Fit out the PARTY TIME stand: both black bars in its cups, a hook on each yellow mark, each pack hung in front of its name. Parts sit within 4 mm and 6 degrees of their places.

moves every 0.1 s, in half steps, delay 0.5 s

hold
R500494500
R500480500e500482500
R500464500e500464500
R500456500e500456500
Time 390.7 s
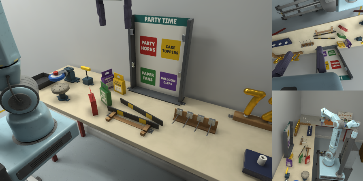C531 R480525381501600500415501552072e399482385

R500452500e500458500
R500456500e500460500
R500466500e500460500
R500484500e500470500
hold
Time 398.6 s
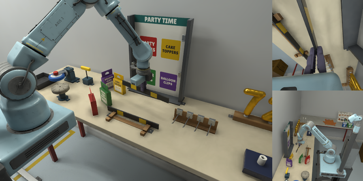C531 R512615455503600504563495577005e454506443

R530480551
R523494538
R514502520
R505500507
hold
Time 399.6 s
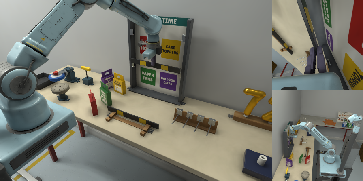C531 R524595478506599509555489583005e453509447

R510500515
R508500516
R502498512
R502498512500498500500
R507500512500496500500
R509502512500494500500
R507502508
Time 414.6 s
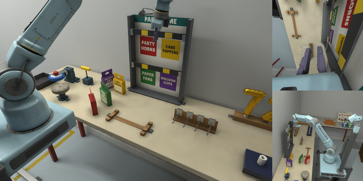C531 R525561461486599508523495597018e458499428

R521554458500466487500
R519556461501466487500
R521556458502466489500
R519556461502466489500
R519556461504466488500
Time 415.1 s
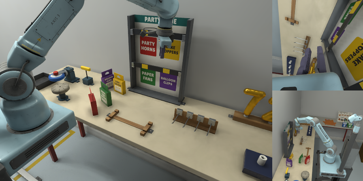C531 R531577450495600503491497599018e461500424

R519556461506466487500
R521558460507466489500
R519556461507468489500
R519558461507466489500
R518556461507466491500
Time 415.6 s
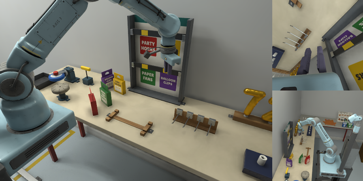C531 R537593439506600505458498591018e467502417

R518558461509466490500
R518562463509468490500
R517572466508470493500
R512572476507478495500
R506560487503490497500
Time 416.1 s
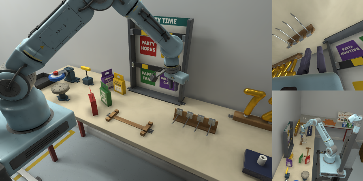C531 R543609428513598514431499572018e476509403

R500540496501496497500
hold
hold
hold
hold
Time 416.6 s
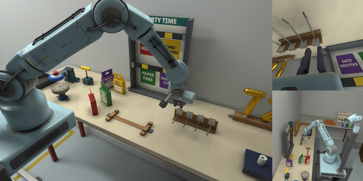C531 R548627420514596524415500553018e486521389

hold
hold
hold
R502520499500502500500
R505540496
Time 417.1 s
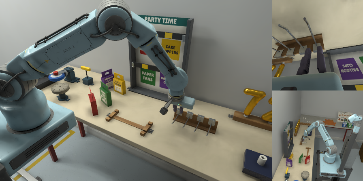C531 R548630420515596524414500552018e487523389

R506546498
R504536499499500498500
R502520499
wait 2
R500500500500500500482
hold
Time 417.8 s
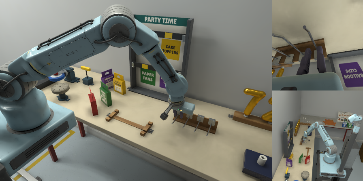C531 R549638419516596524415501553018e490529389

hold
hold
hold
hold
hold
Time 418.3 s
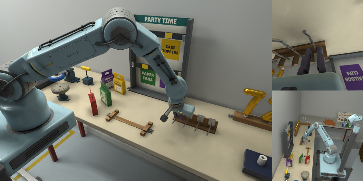C531 R549639419516596524415501553008e490530389

hold
R500480500
R500462500
R499448503
R493450511
R481454529
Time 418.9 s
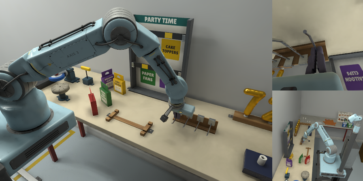C531 R549639419516596524415501553003e490530389

R466462547
R457462563
R449458570502500499500
R448456573
R448456573
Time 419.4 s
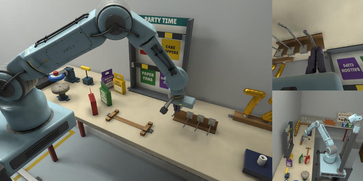C531 R546627422516596524415501553003e485520391

R449456575
R449458575
R449458575
R449458575502498499500
R448456573
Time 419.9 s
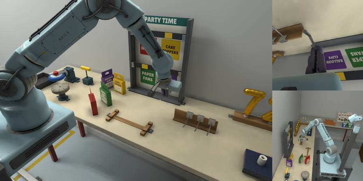C531 R533616440516595525415501553003e476508403

R448456573
R449458575
R451460574
R465472566
R479486559502500499500
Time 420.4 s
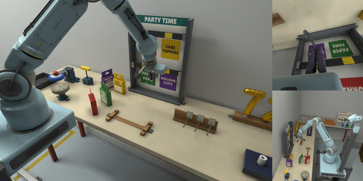C531 R519604461517595526415501552003e463498415

R496500546
R506508534
R509508518
hold
hold
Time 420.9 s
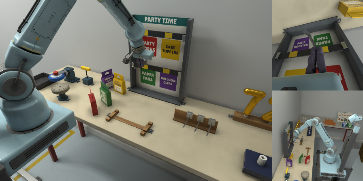C531 R507596479517595526415501552003e453494426

R500500500
hold
hold
hold
R501504502
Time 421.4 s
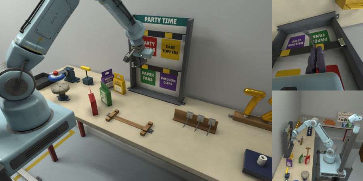C531 R508597484517595527415500552003e453496429

R501510502
R501512502
R501510502
R501508502
R501506504
R501506502
R501508502498500501500
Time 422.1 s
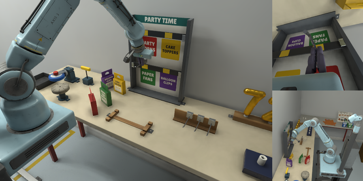C531 R508598484517595527415500552003e454497430

R500516500496500501500
R500520500
R500522500498500501500
R500520500
R500512500498500501500
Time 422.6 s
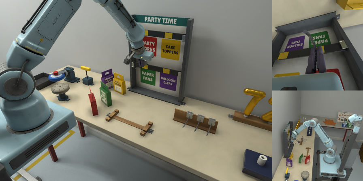C531 R509600485516595526415500552003e455498431

hold
hold
hold
hold
hold
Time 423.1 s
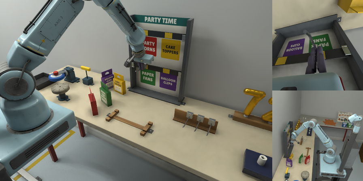C531 R509606485516596524415501552003e457501433

hold
R500502500500500500512
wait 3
R498488501
R495468498
R496456491
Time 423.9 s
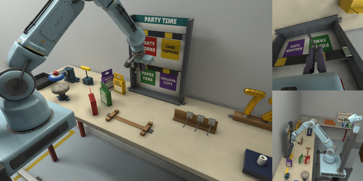C531 R509606485516596524415501552018e457501433

R504458482
R520478467
R535504446
R548522429
R555528420
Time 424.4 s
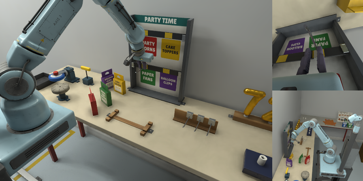C531 R508600484516596524415501552018e454498431

R558530416
R560530416
R558530416
R560528416
R558530416
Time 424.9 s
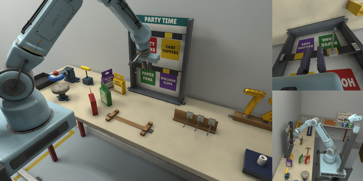C531 R518601468516596524415501552018e461498421

R558530416e537534452
R560530414
R560530416
R560532414
R560532416
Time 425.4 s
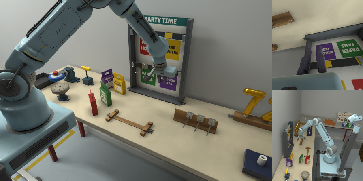C531 R535609446516596524415501552018e473506407

R554534427
R543544437500500500500
R529550457
R514548480
R505536496
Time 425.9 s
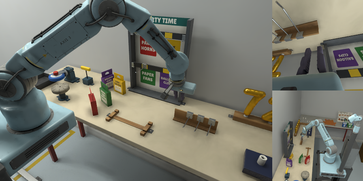C531 R552618422516596524415501552018e483517393

hold
R500502500
hold
hold
hold
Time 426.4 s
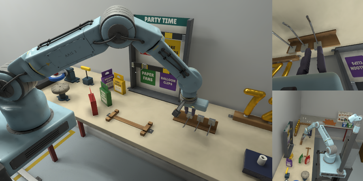C531 R559630412515596524415501552018e490529387

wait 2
R501520502
R501540502500502500500
R503546501
R503538501
R502522499
hold
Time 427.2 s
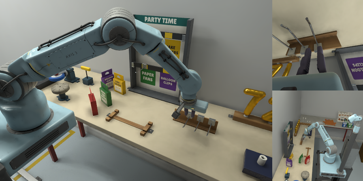C531 R559630412516596524415501552018e490530387

hold
R500500500500500500482
hold
hold
hold
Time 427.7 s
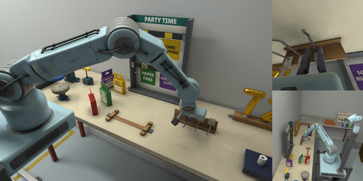C531 R559639413516596524415501553018e492536387

hold
hold
hold
hold
R498480501
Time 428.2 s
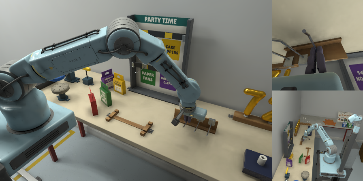C531 R560639413516596524415501553004e492536387

R498458501
R500444504
R495446515
R484448536
R470448558
R465448571502500499500
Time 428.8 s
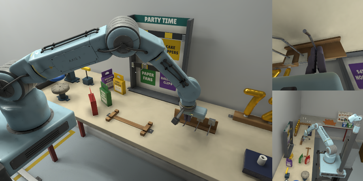C531 R559635413516596524415501553003e491533387

R462446576
R461444579
R460442581502498499500
R461444579
R461444579
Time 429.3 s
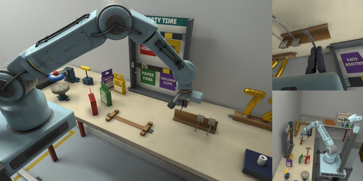C531 R553620424516596524415501553003e485520394

R460444581502500499500
R462446581
R472458573
R483472568
R499492554
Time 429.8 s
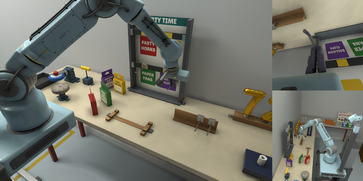C531 R542605446516595526415501552003e475507406

R510506537502500499500
R511510517
hold
hold
hold
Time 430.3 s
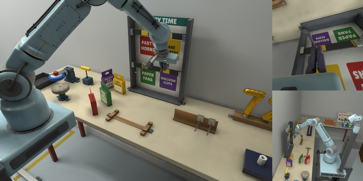C531 R535596465517595526415500552003e468503417

R500500500
hold
hold
R499504498
R499510496
R499512498
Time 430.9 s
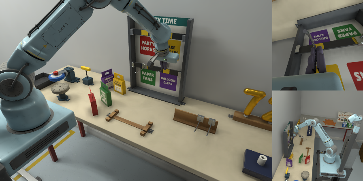C531 R537597467517595527415500552003e469505418

R500510500
R501506502
R501506504
R501506504498498501500
R500510500496498501500
R499516498496500501500
R499520498
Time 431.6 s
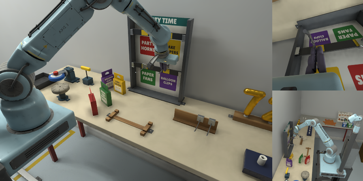C531 R537599467517595527415500552003e470506418

R500522500498500501500
R500520500
R499512498499500503500
hold
R499500498
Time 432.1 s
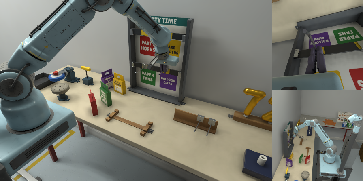C531 R537602467516595525415501552003e471508420

hold
hold
hold
hold
R499500498500500500512
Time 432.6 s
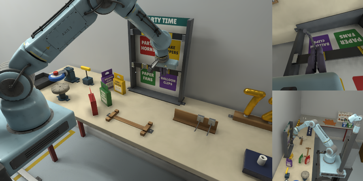C531 R537605467515596524415500552003e472510421

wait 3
R500490500
R497470499
R495458493
R499462485
R510478471
R525502452
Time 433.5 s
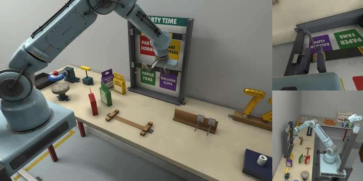C531 R537605467515596524415500552018e472510420

R536522435
R541534423
R545536415
R547534414
R546536417
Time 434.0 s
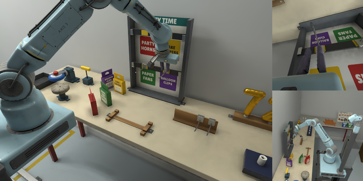C531 R538597462515596524415500552018e471506416

R547536414
R546536417
R546536417
R546536417
R545536415
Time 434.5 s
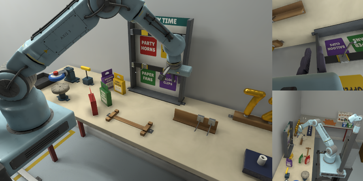C531 R550606441515596524415500552018e480514403

R540542423
R533550439
R522552462
R511548483
R503532497
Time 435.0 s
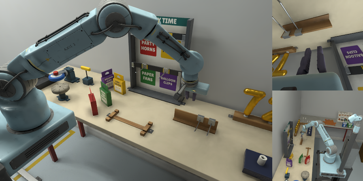C531 R562615420515596524415500552018e487523392

R500514500
hold
hold
hold
hold
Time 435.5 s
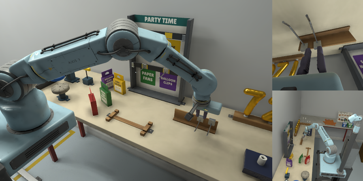C531 R570629406515596524415500552018e493538384

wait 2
R500520500
R501540502500502500500
R501548502
R502540499
R502522499
R502506499
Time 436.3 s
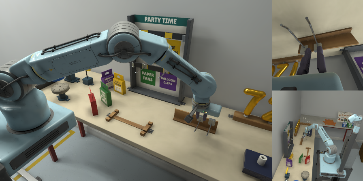C531 R570630406515596524415501552018e493539384

hold
R500500500500500500482
hold
hold
hold
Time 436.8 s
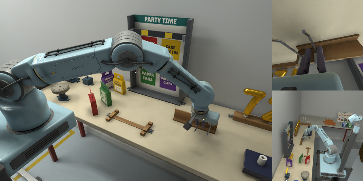C531 R570639406515596524415500553018e495545385

hold
hold
hold
hold
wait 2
R498480501
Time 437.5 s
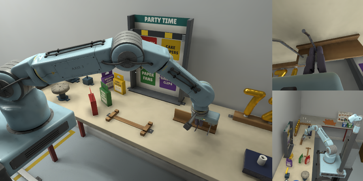C531 R570639406515596524415500553004e495545385

R498456501
R497440503
R490440512
R474438533
R459434550
R450434559
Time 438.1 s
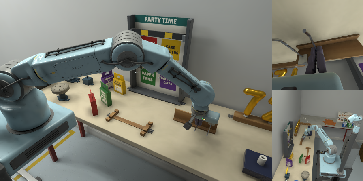C531 R570636406515596524415500553003e494542385

R447430563
R445430563502500499500
R447430563
R447430563
R447430563
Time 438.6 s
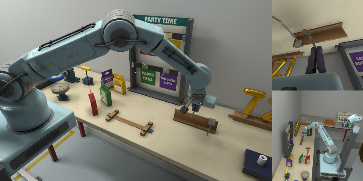C531 R563619414516596524415501553003e487524389

R447428563
R448430562
R447430563502498499500
R445430565
R447430563
